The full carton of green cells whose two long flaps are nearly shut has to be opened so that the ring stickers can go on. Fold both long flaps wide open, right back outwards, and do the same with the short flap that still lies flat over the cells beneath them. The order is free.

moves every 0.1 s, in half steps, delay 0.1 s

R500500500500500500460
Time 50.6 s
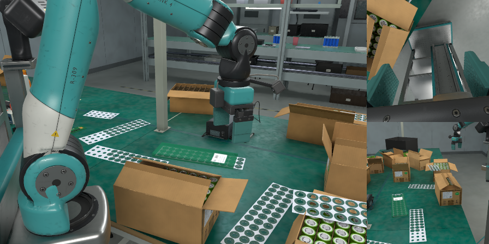C521 R526568410500600500528500404094e461484382

R490510511500504500460
R477524528500510500460
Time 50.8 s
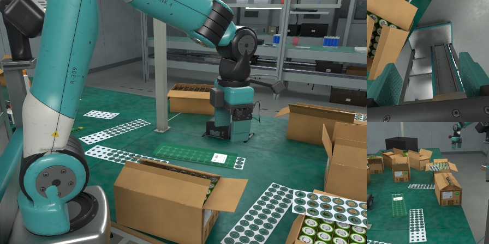C521 R526568410500600500528500404081e461484382

R461540550500518500460
R452552563500522500460
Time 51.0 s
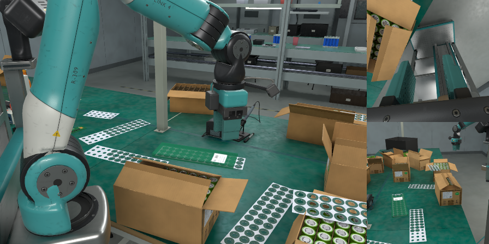C521 R523571414500600500523500403031e461484383

R444560570500526500500
R440564573500528500500
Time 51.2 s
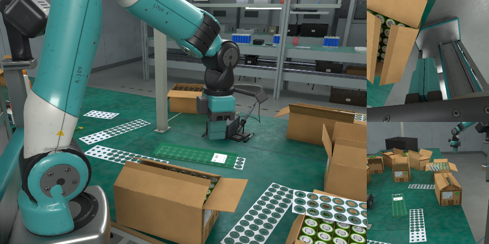C521 R517577421500600500515500401000e462484385

R442562574500526500500
R442562574502526501500
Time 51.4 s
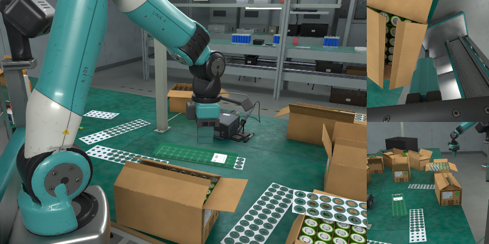C521 R511584428500600499505499400000e463485389

R442562574502526501500
R443560572502526501500
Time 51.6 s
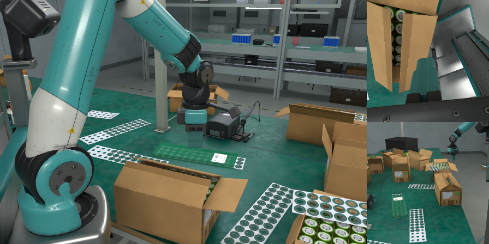C521 R505590436500600499495499400000e464487395

R442562574500528500500
R443560572501528498500
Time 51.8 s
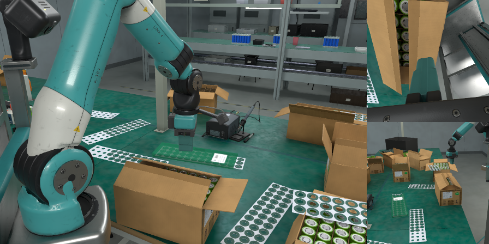C521 R499597444500600499486499401000e465489401

R442562574503526499500
R442560574502526501500
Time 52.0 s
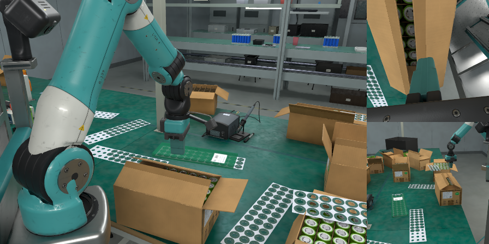C521 R493603451501600499476499403000e465492408

R449554566502524501500
R457546554500520500500
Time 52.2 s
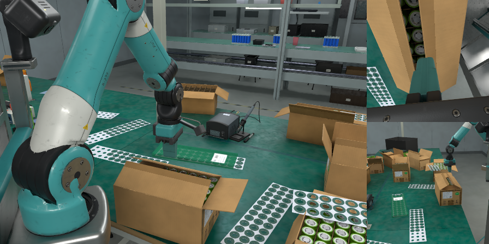C521 R488610459500600499467499406000e465496416

R474528534500512500500
R489512517
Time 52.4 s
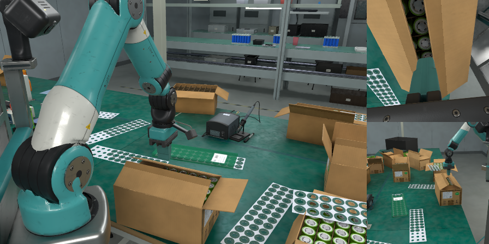C521 R483614464500600499461499408000e464500422

hold
hold
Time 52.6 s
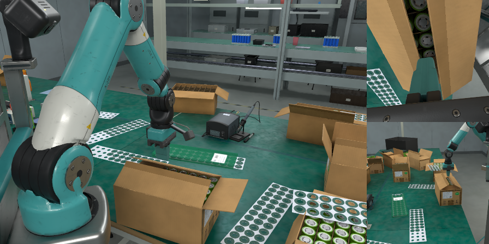C521 R483615465500600499460499408000e464501424

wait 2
R501518498
R500538500
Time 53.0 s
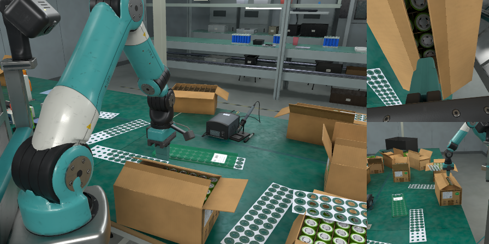C521 R483615465500600499460500408000e464501424

R500558500
R503556504
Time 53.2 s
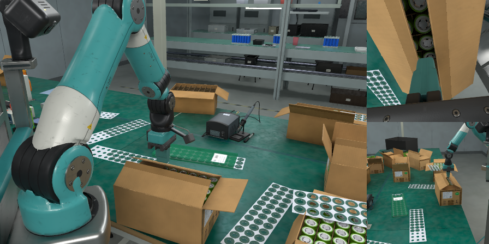C521 R483619465500600499460499408000e465503426

R510518521504500497500
R518470540508500497500
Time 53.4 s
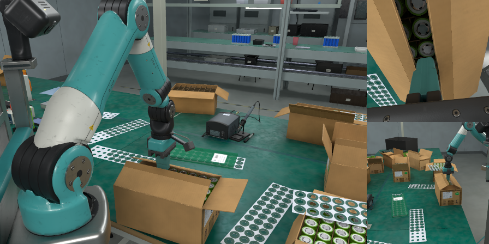C521 R483624465500600499460499408000e467507430

R526450563511500497500
R533454580513500496500
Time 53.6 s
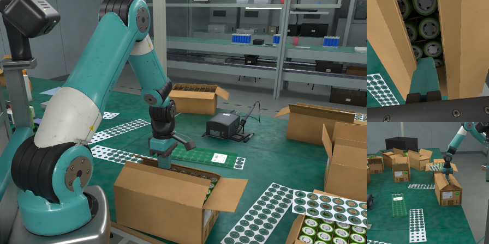C521 R484624467501600500460501408000e466507429

R538474589514500494500
R538488589514500494500
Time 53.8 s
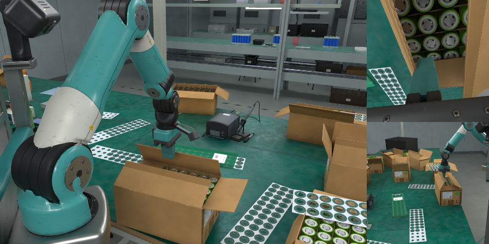C521 R488618476503600506460506409000e466507429

R537514586515500492500
R534536578517500493500
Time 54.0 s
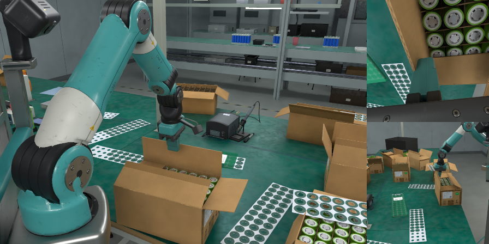C521 R491616483504599510460511409000e467510432

R530556569517500493500
R525564560514500494500
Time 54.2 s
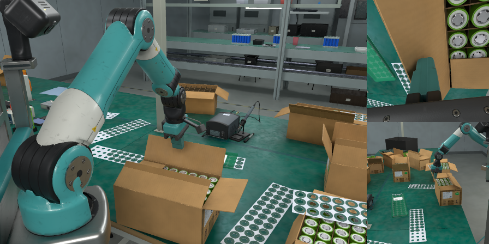C521 R495618492507599515460516410000e469515436

R521554551511500497500
R516532535505500498500
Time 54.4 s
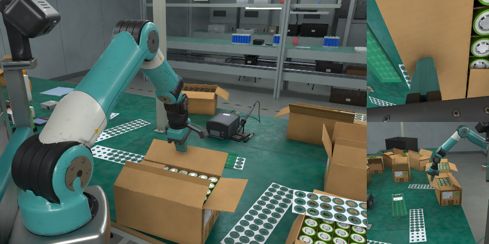C521 R498626501509597521461523411000e471522440

R495504484495500502500
R470484431487500504500
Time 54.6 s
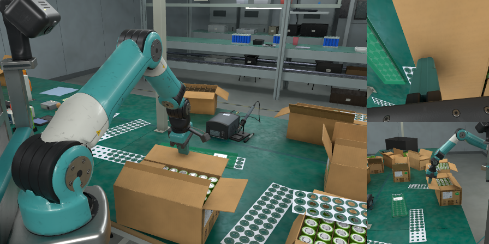C521 R500629504510597523461525411000e472526443

R457478399486500506500
R454492396483500507500
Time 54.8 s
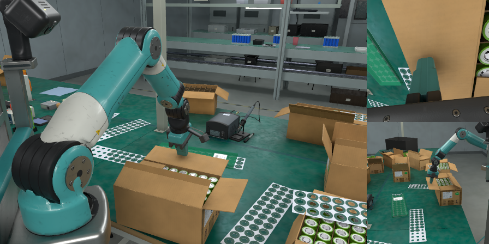C521 R497628498508598519461520410000e471522440

R453500391482500509500
R453502395482500509500
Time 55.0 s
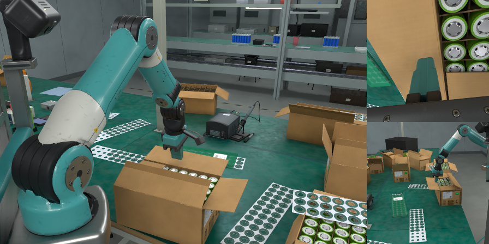C521 R493627487506599513460515409000e470516437

R459502400483500507500
R461496413483500507500
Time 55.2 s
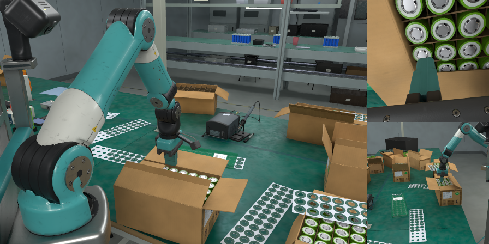C521 R488628476503600507460508409000e468512434

R469476428486500506500
R475454443488500505500
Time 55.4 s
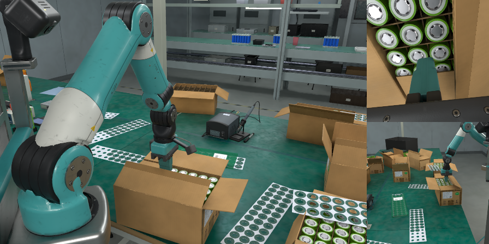C521 R484627467501600502460502408000e467509432

R475446438486500506500
R468456423483500507500
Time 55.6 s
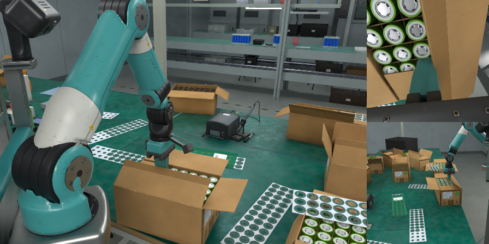C521 R482624463500600499460499408000e465505427

R461472413480500508500
R461490413479500510500
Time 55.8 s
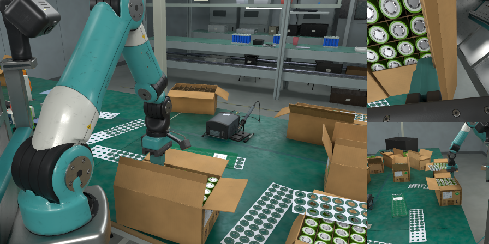C521 R478618454497600493460492409000e463500422

R463516414478500509500
R466536417478500509500
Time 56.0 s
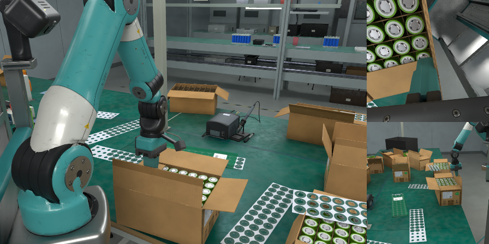C521 R474616445494599486460484410000e462497420

R468552426479500510500
R473556434482500509500
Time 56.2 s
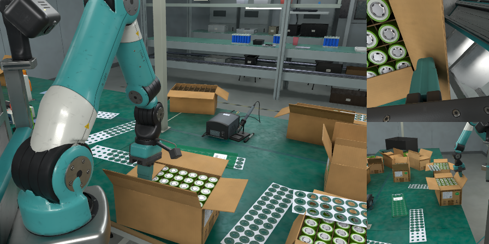C521 R470620436491597478461476411000e463499421

R475550447487500504500
R482536464494500504500
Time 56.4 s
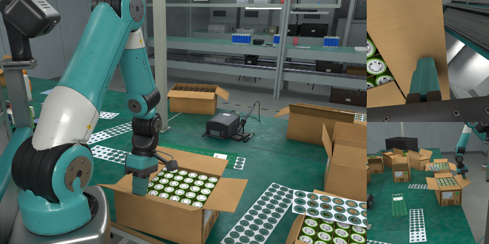C521 R467626429487595472462469413000e465503425

R490520479497500501500
hold
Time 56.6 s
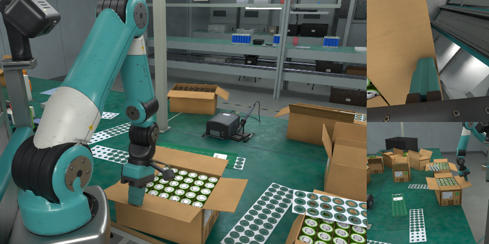C521 R465630425486594469462466414000e466506428

hold
hold
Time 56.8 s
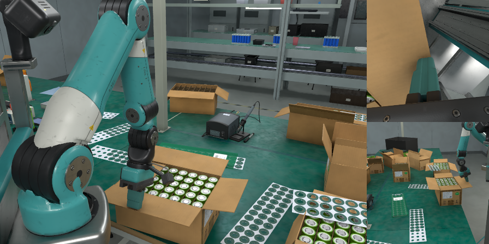C521 R465631424487594468462466414000e466506429

R509488527507500499500
R519476555513500496500
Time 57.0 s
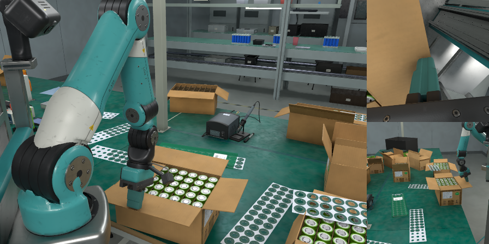C521 R465631424487594468462466414000e466506429

R531474581518500491500
R534482591521500490500
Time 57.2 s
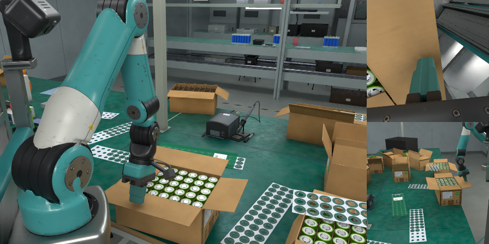C521 R467628430488596473462470413000e465504427

R539492600523500489500
R537500600523500489500
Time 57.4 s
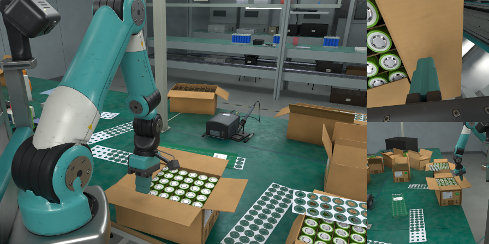C521 R471626439491598480461478411000e464503426

R539512600523500489500
R535522594522500491500
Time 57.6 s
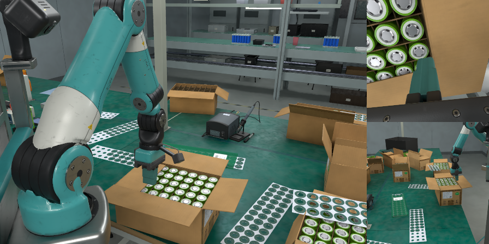C521 R474626447494599486460485410000e465505428

R527534574517500493500
R517540547
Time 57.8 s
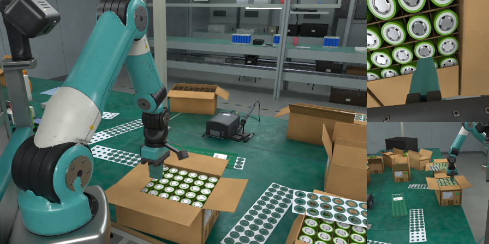C521 R478627457498600494460494409000e466508431

R509538522
R503528508
